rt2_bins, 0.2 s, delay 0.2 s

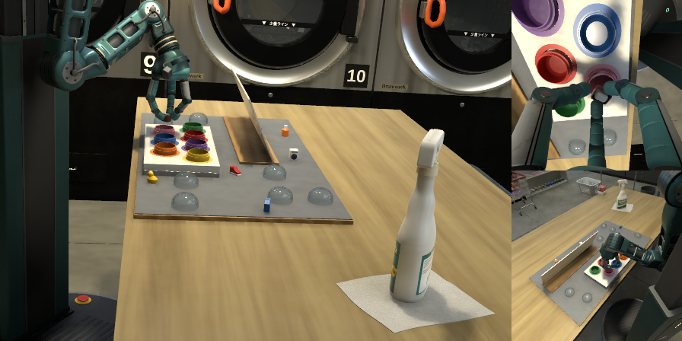R 210 161 95, 0 -1 -100, -100 4 -1, 21, tips 0 -18 151, 17 10 152, -17 10 152. Base. Camera 1205 -1396 560, -41 86 -31, 89 45 8

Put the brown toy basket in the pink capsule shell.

0 128 128 128 128 128 128 225 128 128 128 128 128 128 128 128 128 128 128 128
